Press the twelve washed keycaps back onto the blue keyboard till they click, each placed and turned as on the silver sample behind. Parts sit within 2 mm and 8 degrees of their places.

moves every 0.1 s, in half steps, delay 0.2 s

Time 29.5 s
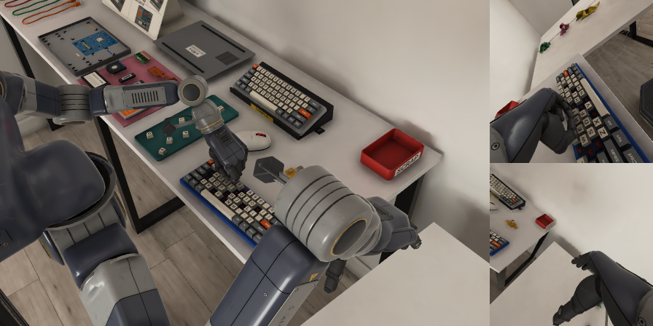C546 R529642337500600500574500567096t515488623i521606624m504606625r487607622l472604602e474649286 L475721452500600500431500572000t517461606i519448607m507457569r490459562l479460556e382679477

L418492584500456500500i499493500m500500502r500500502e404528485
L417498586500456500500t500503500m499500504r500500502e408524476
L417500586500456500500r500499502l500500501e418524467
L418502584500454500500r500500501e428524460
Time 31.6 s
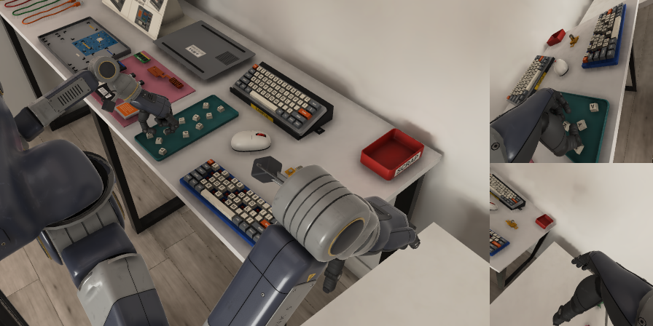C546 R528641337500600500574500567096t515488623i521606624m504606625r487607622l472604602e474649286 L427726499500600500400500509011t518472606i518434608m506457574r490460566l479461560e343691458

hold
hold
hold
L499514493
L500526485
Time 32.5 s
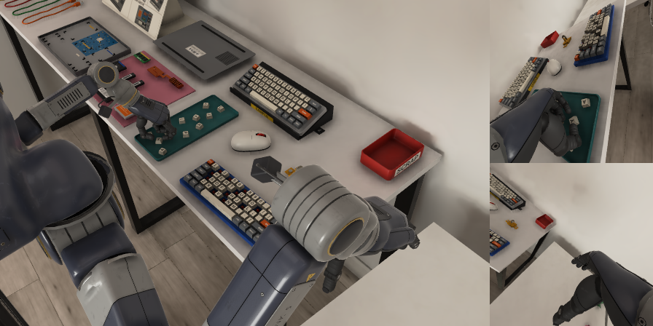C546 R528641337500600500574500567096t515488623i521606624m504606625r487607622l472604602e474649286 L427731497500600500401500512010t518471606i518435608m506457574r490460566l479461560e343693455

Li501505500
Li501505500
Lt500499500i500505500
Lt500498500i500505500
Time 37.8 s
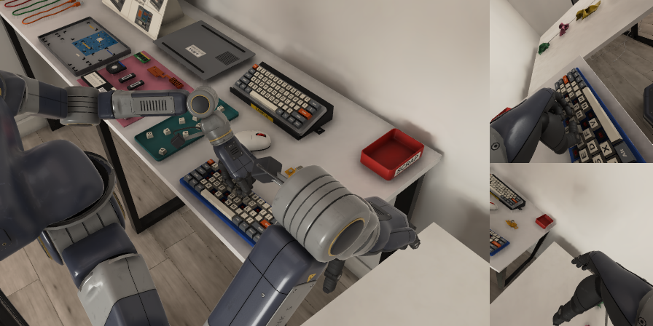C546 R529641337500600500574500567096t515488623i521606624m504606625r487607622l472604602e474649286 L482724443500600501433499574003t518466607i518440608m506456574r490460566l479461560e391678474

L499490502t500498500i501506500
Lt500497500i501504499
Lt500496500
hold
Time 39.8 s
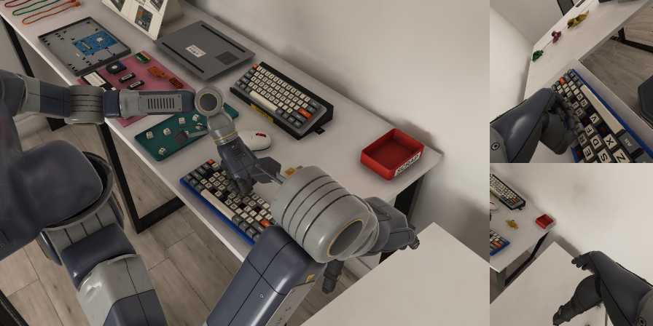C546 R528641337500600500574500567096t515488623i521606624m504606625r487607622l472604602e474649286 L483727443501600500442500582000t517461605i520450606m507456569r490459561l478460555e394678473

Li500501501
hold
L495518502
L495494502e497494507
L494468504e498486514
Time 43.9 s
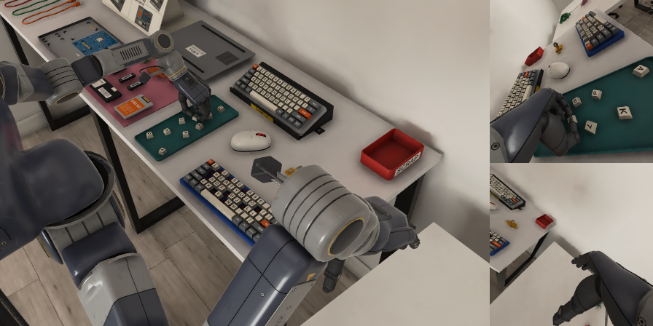C546 R528641337500600500574500567096t515488623i521606624m504606625r487607622l472604602e474649286 L451731521500600500417500555003t518467606i518441608m506457572r490460564l479461557e377670486

Lm500500497l500500498
Lt500494497m500500497r500500497l500500498
L498496499
L498486499m500500497r500500497l500499498
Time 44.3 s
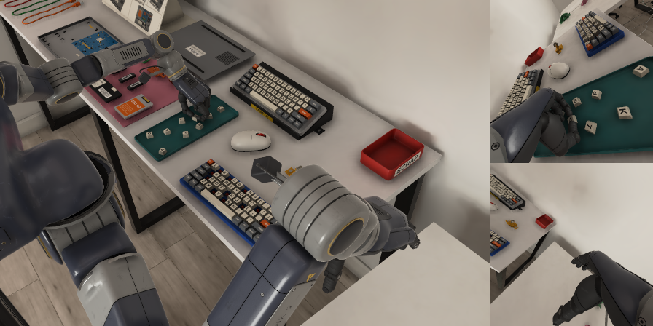C546 R528641337500600500574500567096t515488623i521606624m504606625r487607622l472604602e474649286 L451731521500600500417500555003t518467606i518441608m506457568r491460561l479461555e377670486

L499472497501498498500e488494508
L501466487501494498500m500500497r499499498l500499498
L507468475500486500500
L518470449499470502500
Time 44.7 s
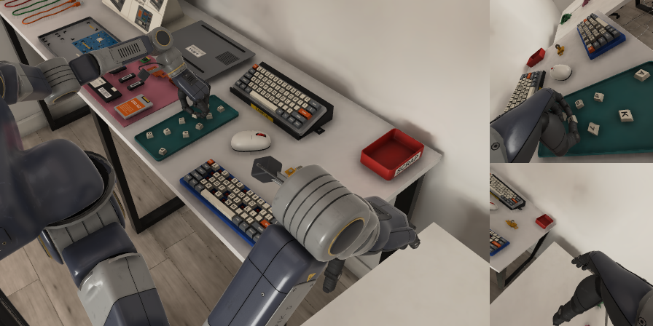C546 R528641337500600500574500567096t515488623i521606624m504606625r487607622l472604602e474649286 L452726520501600501416500554003t518467606i518441608m506456565r490460558l479460553e373669487

L529468423500456500500m500499499r500499499l500499499
L535468404500446500500
L540472391498438499500
L544480382498432499500m500499499r500498499e493544456
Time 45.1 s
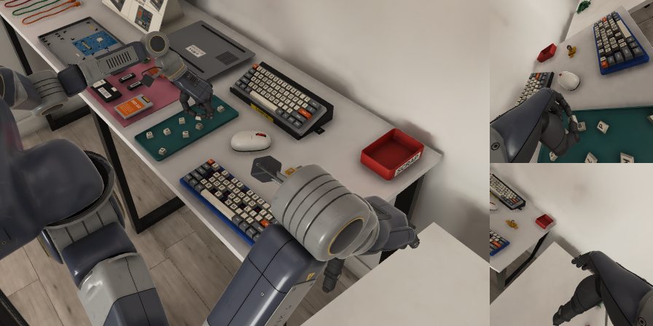C546 R528641337500600500574500567096t515488623i521606624m504606625r487607622l472604602e474649286 L457720505499600501404499526003t518467607i518441608m506456563r490459557l478459551e365678481

L548490379498430499500
L548496379501430498500
L547498381501430498500
L543504390501434498500
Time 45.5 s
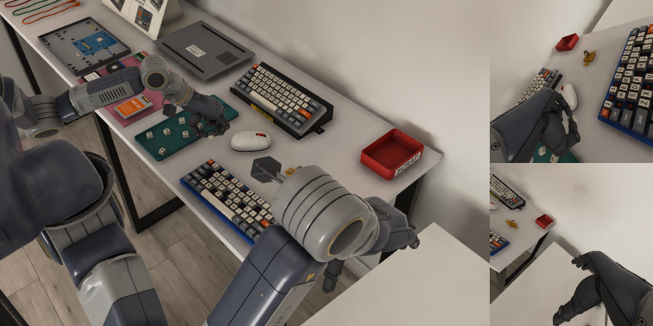C546 R528641337500600500574500567096t515488623i521606624m504606625r487607622l472604602e474649286 L468718479500600500403500476004t518467607i518441608m506455562r490457556l478458551e367688470

L537516405500440500500
L526524429500454500500
L516522459501472498500e536498487
L505516483501488498500
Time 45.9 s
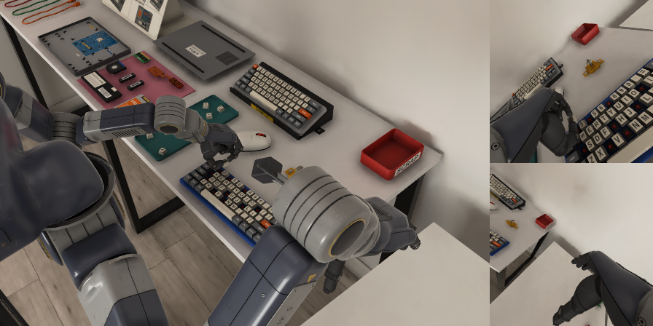C546 R529641337500600500574500567096t515488623i521606624m504606625r487607622l472604602e474649286 L476721458500600500422500438004t518467607i518441608m506455562r490457556l478458551e382691461

L500506496
hold
hold
hold
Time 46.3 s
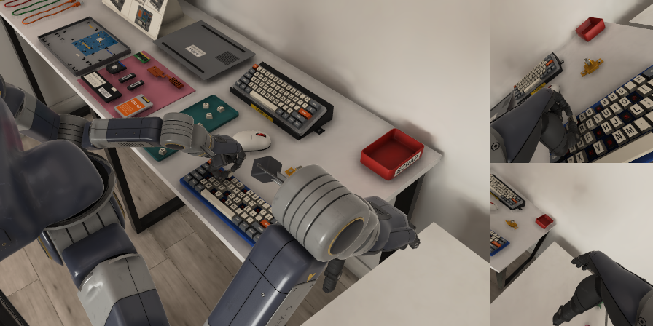C546 R528641337500600500574500567096t515488623i521606624m504606625r487607622l472604602e474649286 L477723455500600501425501434004t518467607i518441608m506455562r490457556l478458551e384691460

L500508500500498500500t499496497i501506497
L499518502t499496498i501505498
L497516501498498499500t499497498m500500501
L497508501t500498499i501503499
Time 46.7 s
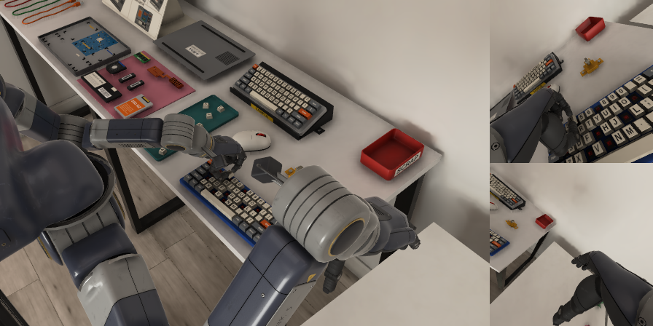C546 R529641337500600500574500567096t515488623i521606624m504606625r487607622l472604602e474649286 L478725455500600501426501433004t518467606i518441608m506455562r490457556l478458551e384691460

L498504499500500500500t500499499i500501499
Lt501501500i500499500m500500499
Lt500503500i499498500m500500499
L497498501t500505502i499496500
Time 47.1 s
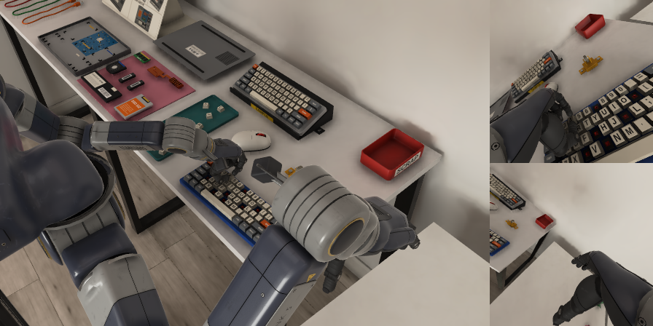C546 R528641337500600500574500567096t515488623i521606624m504606625r487607622l472604602e474649286 L478726455500600500426500433004t518467606i518441608m506455563r490457556l478458551e383692459

Lt500503500i499495499m500501504r500501504l500502502
Lm500502507l501503503
Li500498500m500501506
Lm500500505r500500503l501501503
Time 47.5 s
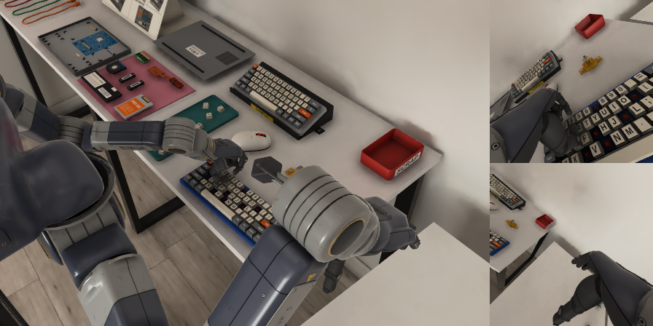C546 R529641337500600500574500567096t515488623i521606624m504606625r487607622l472604602e474649286 L478726455500600500426500433009t518471607i518436607m506456566r490458559l478460553e383692460

Lm500500504r500500503l500500504
L498496499t500496500i501504500m500500505r500502506l500500505
L498492499t500495500i501505500
L496486500i501505500
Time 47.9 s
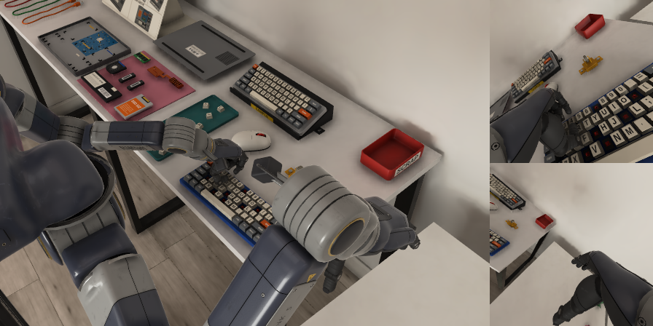C546 R529641337500600500574500567096t515488623i521606624m504606625r487607622l472604602e474649286 L478726455500600500426500433009t518470606i518436608m506457572r490459563l479461557e383692460

L491478505i500505500
L489474510i500505500
L492482508t500499500i500505500
L497490503t500498500i501505500
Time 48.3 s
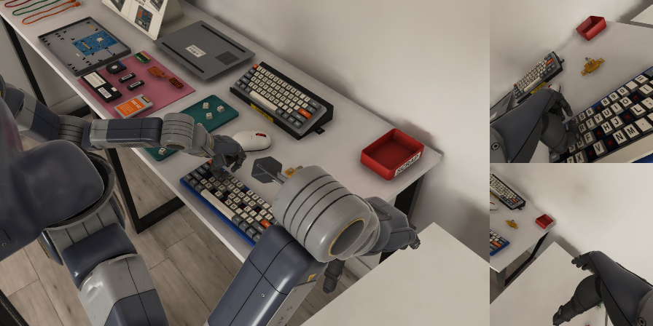C546 R529641337500600500574500567096t515488623i521606624m504606625r487607622l472604602e474649286 L477722456500600500426500433001t518466606i519443608m506456574r490460566l479461559e383691460

Lt500497500i501505500
L497498501t500496500
hold
Lt500496500
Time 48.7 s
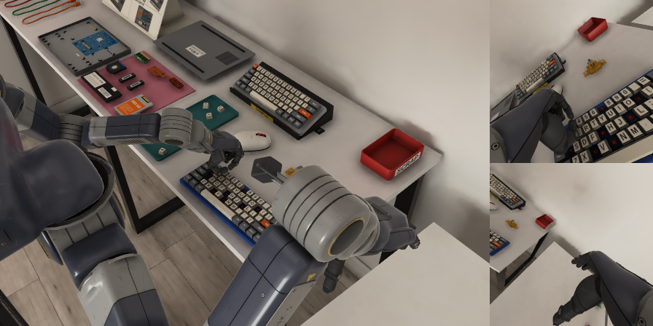C546 R529641337500600500574500567096t515488623i521606624m504606625r487607622l472604602e474649286 L477721457500600500426500433000t518463607i520448608m506456574r490460566l479461559e383691461

L496500498t500496500
L498510499t500496499i500501499
L499520497t500499498i500503498r500500499
L499522497t500498498m500500498r500499498l500499498
L498518499m500500497r500500497
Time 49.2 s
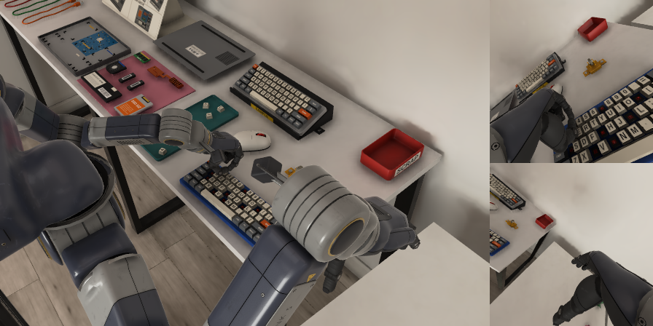C546 R528641337500600500574500567096t515488623i521606624m504606625r487607622l472604602e474649286 L477723457500600500426500433000t518460607i519448609m506456574r490460566l479461559e383692460

L497514501m500500497r500500497l501500497
L497508501500498500500m500500497r500500497l500499498
L496504498500492500500m500500497l500499498
L496504498500486500500r500499498
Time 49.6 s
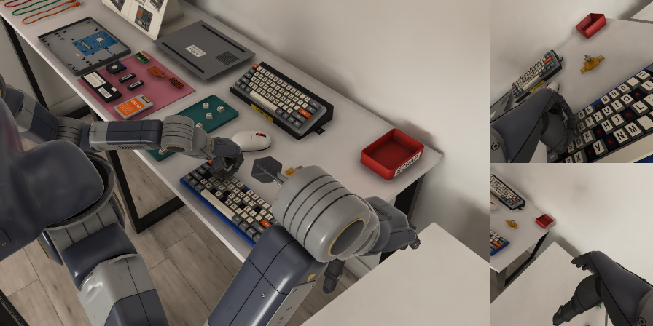C546 R528641337500600500574500567096t515488623i521606624m504606625r487607622l472604602e474649286 L477726456500600500426500433000t517460606i519449607m507456571r490460563l479461557e382692459

L496510498500488500500
L496516498
L496522500
L496526500
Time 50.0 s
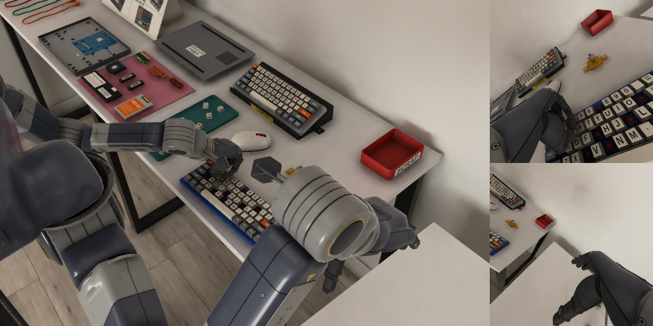C546 R528641337500600500574500567096t515488623i521606624m504606625r487607622l472604602e474649286 L477726456501600501431501427000t517460606i519450607m507456569r490459561l478460555e383692458

L496526498
L496526498
hold
hold
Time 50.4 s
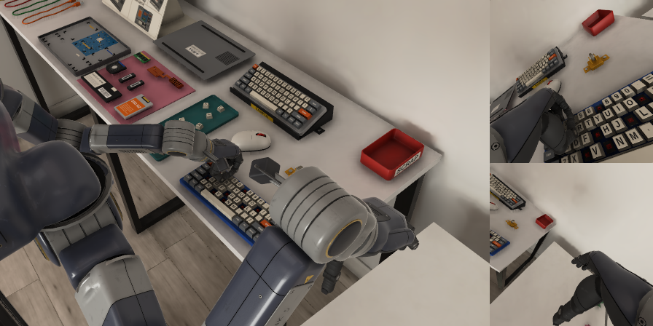C546 R528641337500600500574500567096t515488623i521606624m504606625r487607622l472604602e474649286 L477727456502600501431502427000t517461604i520450606m507456568r490459561l478460555e383693458

L496496498e505494509
L496470500t501498501e513488516
L495456511499498502500t501501500i500498500m500500501r500500501l501501501
L489460526500494500500t500507500i499491500m500500502r500500502l500500502
L478472562500486500500t500509500i498486500l500500502
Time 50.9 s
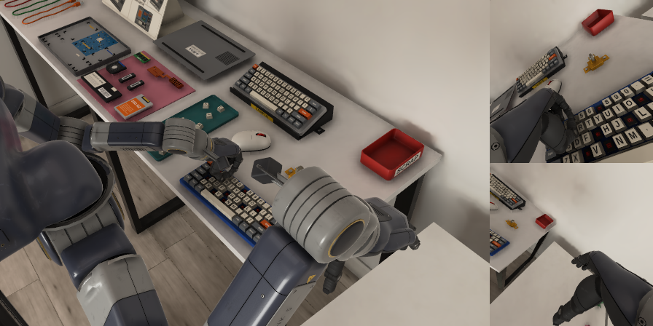C546 R529642337500600500574500567096t515488623i521606624m504606625r487607622l472604602e474649286 L477723457500600500432500427000t517460606i519449608m507456568r490459561l478460555e385691460

L469484598500480500500t499510502m500500502r500500502l500500502
L467492617500476500500t500506501m500500502r500500502l500500502
L466498618500474500500t500503500m499500504e480492522
L466500618500472500500i500499500r499500502l500500501e483488525
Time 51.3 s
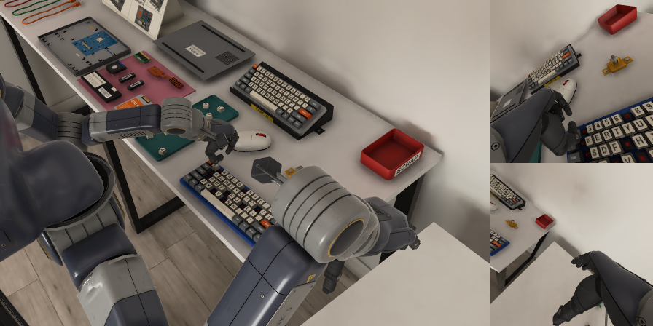C546 R528641337500600500574500567096t515488623i521606624m504606625r487607622l472604602e474649286 L472718472500600500440500420009t517470607i518436608m507456571r490459563l478460557e381691463

L466498618501474498500e487486525
L466498618501474498500m500500501
L466500618502474501500r500501501l501501501
L467508617502474501500
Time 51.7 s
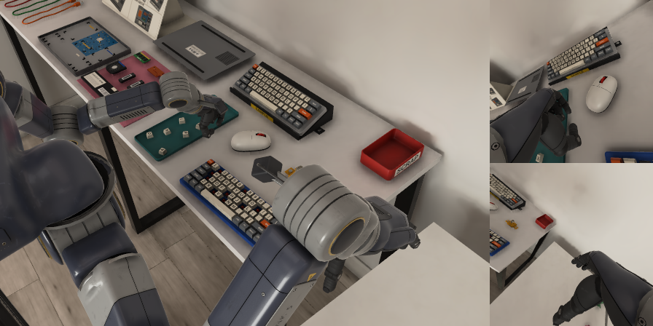C546 R529641337500600500574500567096t515488623i521606624m504606625r487607622l472604602e474649286 L465718498500600500458500409011t517471606i518434608m506456574r490459565l478460559e377688468

L468514615501474498500
L469520602501476498500e504478526
L474524585500482500500
L482524557502488501500
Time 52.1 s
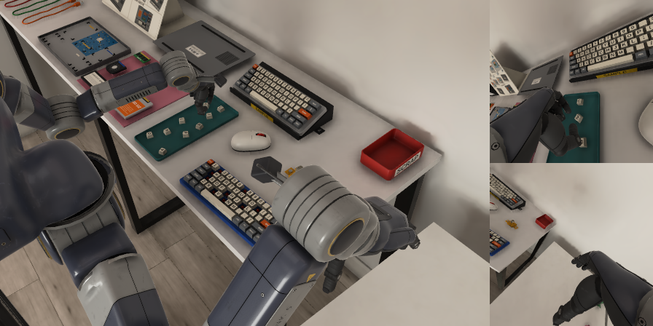C546 R529641337500600500574500567096t515488623i521606624m504606625r487607622l472604602e474649286 L459721524500600500476500403011t517471606i518434608m506456574r490460566l479461560e378683473

L490520528503492499500
L495510511
L497502501500500500500
hold
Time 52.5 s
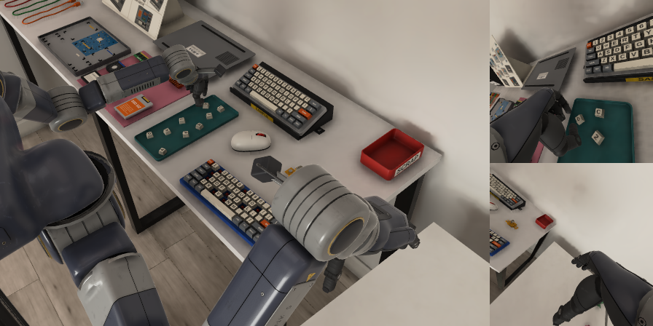C546 R528641337500600500574500567096t515488623i521606624m504606625r487607622l472604602e474649286 L456725534500600500485500401011t517471606i518434608m506456574r490460566l479461560e379682475

hold
L504514500500496500500
L510528502500494500500
L508526501
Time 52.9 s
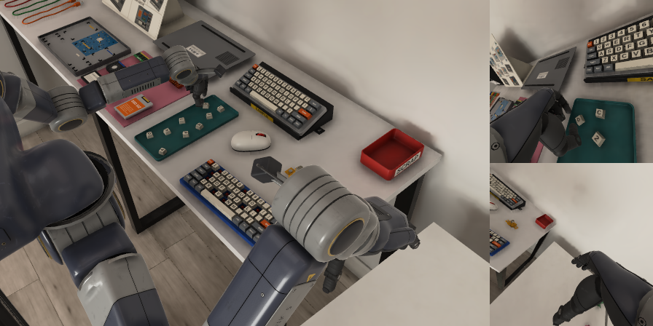C546 R528641337500600500574500567096t515488623i521606624m504606625r487607622l472604602e474649286 L456727534500600500486500401011t517471606i518434608m506456574r490460566l479461560e380682475

L502518501t500496500i500504500
Lt500495500i500505500
hold
Li501505500
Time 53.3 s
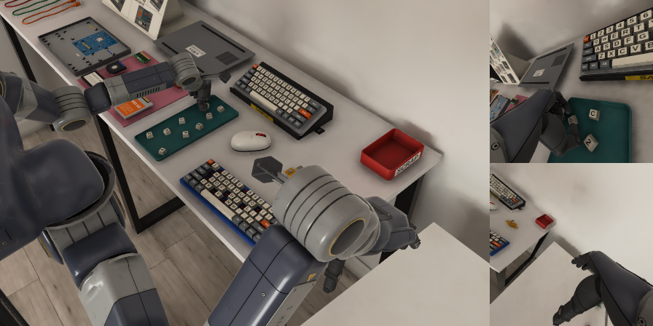C546 R529641337500600500574500567096t515488623i521606624m504606625r487607622l472604602e474649286 L458731535500600500487500401007t517469606i518437608m506457574r490460566l479461560e382682474

L498500499i501505500
Lt500499500i501505500
Lt500501500i500501500
Lt501499498i500502498m500500499r500500499l500500499
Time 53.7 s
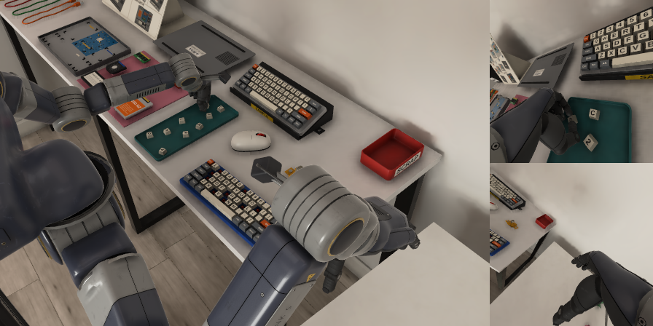C546 R528641337500600500574500567096t515488623i521606624m504606625r487607622l472604602e474649286 L458731535500600500487500401003t517467607i519441608m506456574r490460566l479461560e382682474

Lt501496498i501504497m500500497r500500497l500500497
Lt501495497i501505497l501500497
Lm500500497r500500497
Lt500494497i501507497m500500497r500500497l501499497
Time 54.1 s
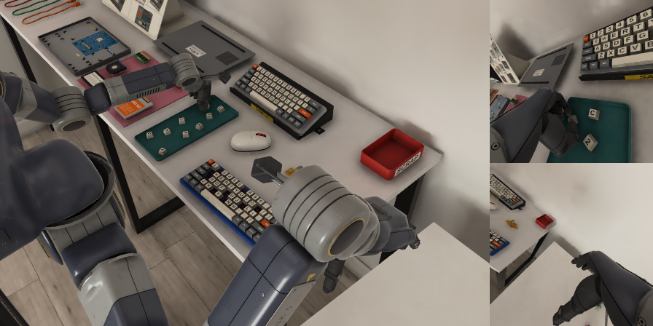C546 R528641337500600500574500567096t515488623i521606624m504606625r487607622l472604602e474649286 L458731535500600500487500401003t518467606i519441608m506456572r490460564l479461557e382682474

Lm500500497
Lm500500497r500500497
L497498501m500500497r500499497l500500498
L497488501
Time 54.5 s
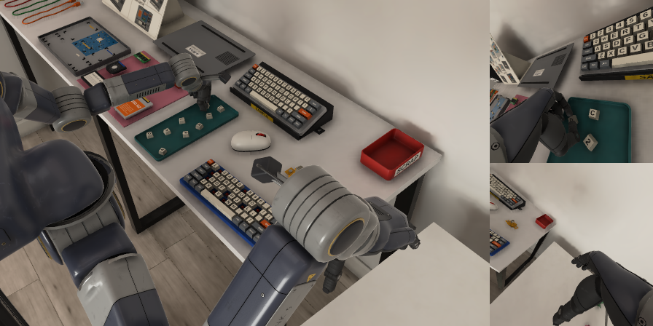C546 R528641337500600500574500567096t515488623i521606624m504606625r487607622l472604602e474649286 L458731535500600500487500401003t518467606i519441608m506456569r490460561l479460555e382682474

L498474499m500500497r500499497l500500498
L499470493501508498500
L498472484500522500500m500500497r500499498l500499498
L500474470500546500500e463510499
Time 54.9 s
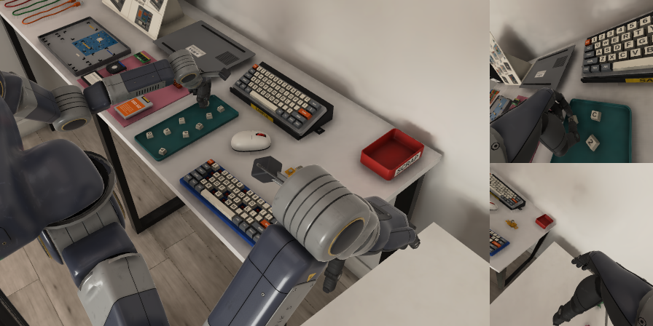C546 R529641337500600500574500567096t515488623i521606624m504606625r487607622l472604602e474649286 L458727534501600500485500401003t518467606i519442608m506456565r490459558l479460552e381681475

L501474457500566500500e449512498
L500480450500574500500m500499499r500499499l500499499e450512496
L502482449500576500500e457508499
L503484447500578500500e465500505
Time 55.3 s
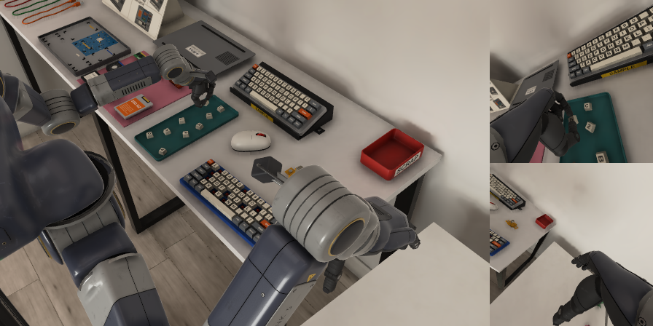C546 R528641337500600500574500567096t515488623i521606624m504606625r487607622l472604602e474649286 L458722526500600500444500417003t518467606i519442608m506456563r490458556l478459551e371684474

L504486450500578500500
L503486451498578499500
L502488449498578499500
L502490449500578500500
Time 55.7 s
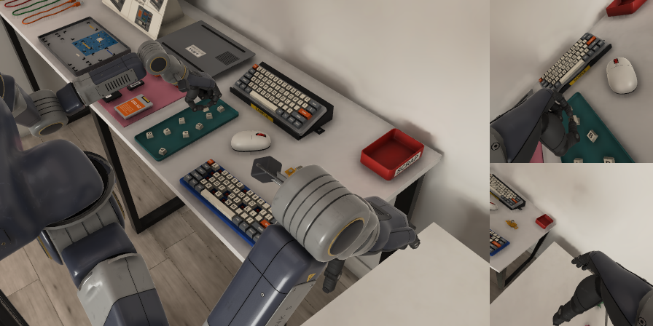C546 R528641337500600500574500567096t515488623i521606624m504606625r487607622l472604602e474649286 L460719514500600501408500461003t518467606i519442608m506455563r490458556l478458551e365683475

L502494449500576500500
L502498449498576499500
L502498451500578500500
L504498450500578500500
